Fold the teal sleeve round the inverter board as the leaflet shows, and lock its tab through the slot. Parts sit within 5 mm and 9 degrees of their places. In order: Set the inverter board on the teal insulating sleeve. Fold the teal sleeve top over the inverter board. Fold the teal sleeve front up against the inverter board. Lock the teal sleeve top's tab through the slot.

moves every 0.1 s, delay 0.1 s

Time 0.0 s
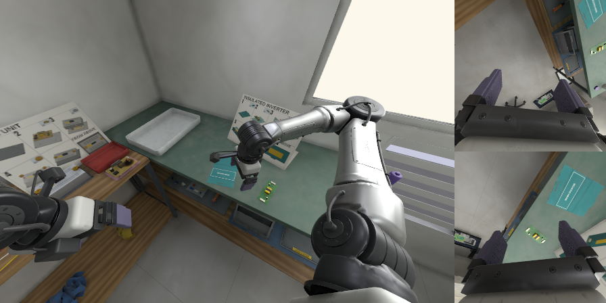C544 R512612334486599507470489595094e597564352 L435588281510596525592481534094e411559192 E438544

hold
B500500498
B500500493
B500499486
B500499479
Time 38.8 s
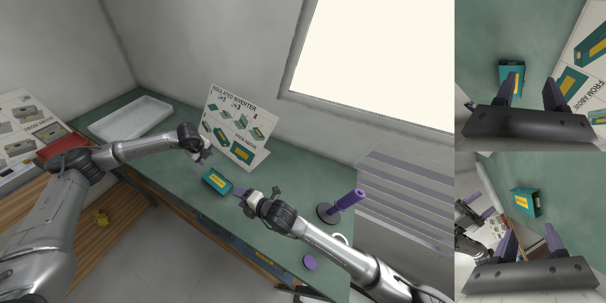C550 R512645314437554556540584464050e603615235 L476638356519596522565471570050e392594314 E527550

L500500501
hold
L501500501
hold
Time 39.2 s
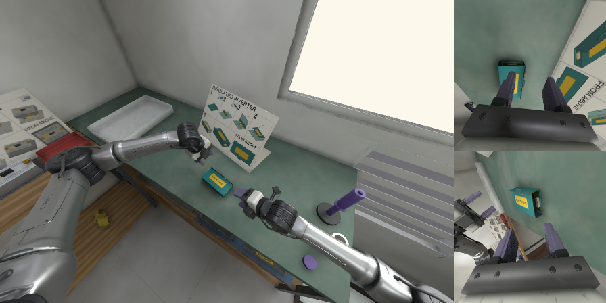C550 R512645314437554556540584464050e603615235 L476638357519596522565471570050e392594314 E527550

hold
hold
hold
hold
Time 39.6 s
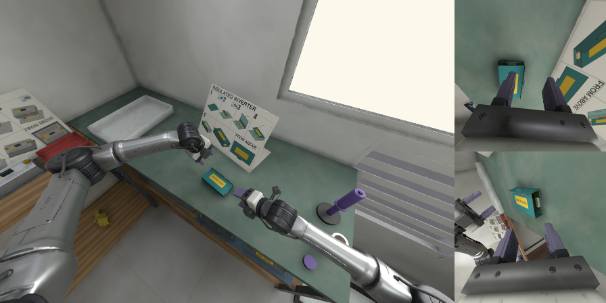C550 R512645314437554556540584464050e603615235 L476638357519596522565471570050e392594314 E527550

hold
hold
hold
hold
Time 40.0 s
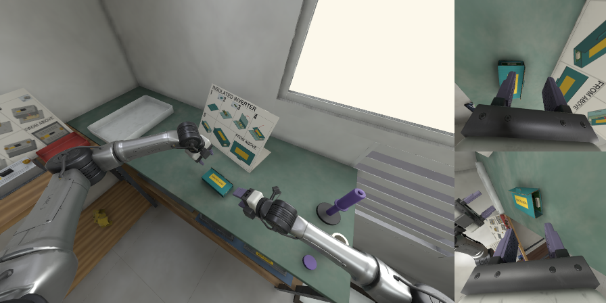C550 R512645314437554556540584464050e603615235 L476638357519596522565471570050e392594314 E527550

done
